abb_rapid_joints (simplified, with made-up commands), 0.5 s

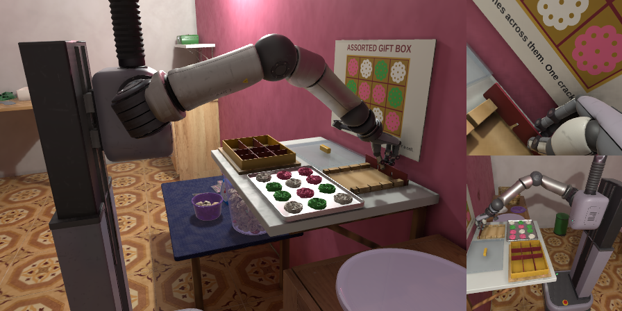R joints 114 11 27 67 -86 -19 63, 693 -96 34, 14 1 -99, 99 6 14, 0, tips 12 33 105, 20 44 106, 6 44 106, -8 34 51. Torso joints 700. Base. Camera 102 -879 382, 20 93 -32, 97 -22 -4
MoveAbsJ [113.9,11.5,26.9,67.3,-86.1,-18.8,63.3], v10, fine, tool0;
g_MoveTo 0.0;
Set_thumb [12.4,32.8,104.9];
Set_index [20.0,44.0,105.8];
Set_middle [5.7,44.0,106.1];
Set_ring [-8.2,33.7,50.8];
Set_torso [700.3];
Set_base [0.0,0.0,0.0];

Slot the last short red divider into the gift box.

MoveAbsJ [117.7,13.6,30.0,68.7,-81.0,-22.7,56.2], v80, fine, tool0;
g_MoveTo 0.2;
Set_thumb [13.3,40.4,102.7];
Set_index [19.1,40.3,104.5];
Set_middle [5.2,39.8,104.3];
Set_ring [-8.2,34.7,49.7];
